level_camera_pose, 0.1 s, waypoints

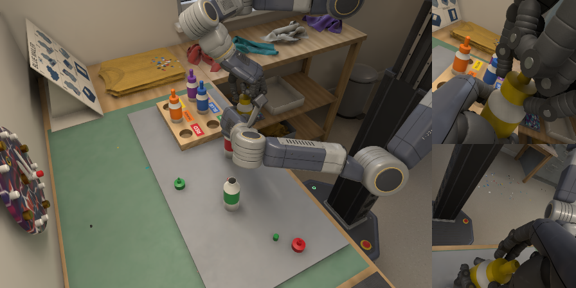R 74 469 640, 0 100 0, 99 0 -15, 28, tips 15 23 124, 24 66 126, 6 67 126, -10 40 66, -21 39 59. L 84 550 656, 51 49 71, 81 1 -59, 16, tips 16 -29 123, 24 -58 125, 7 -62 124, -10 -43 56, -22 -42 51. Base. Camera 731, -1 71 70, 100 1 0
R518617410500600500599500485028t500500500i500500500m500500500r500500500l500500500 L521637414551549571581501441016t500500500i500500500m500500500r500500500l500500500 B500500500

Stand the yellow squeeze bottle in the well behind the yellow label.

R518617410500600500599500485013t500508499i500498500m500497500l501500500 L521637414551549571581502441001t501487497i499505498m499509496r500501500l501500501
